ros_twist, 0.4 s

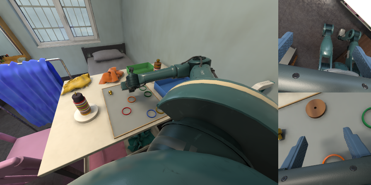R 477 -416 86, 59 -38 -71, -54 -84 0, 67. L 351 225 343, 0 0 -100, 0 -100 0, 110. Base. Head -50 41. Camera 84 -64 488, 49 -58 -65, -76 -65 0

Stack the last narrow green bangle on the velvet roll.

right_twist: {linear: {x: -0.035, y: -0.132, z: -0.034}, angular: {x: 0.00, y: -0.02, z: -0.70}}
right_gripper: {position: 0.067}
left_twist: {linear: {x: 0.000, y: 0.000, z: 0.000}, angular: {x: 0.00, y: 0.00, z: 0.00}}
left_gripper: {position: 0.110}
cmd_vel: {linear: {x: 0.000, y: 0.000}, angular: {z: 0.000}}
head: {pan: 0.00, tilt: 0.00}
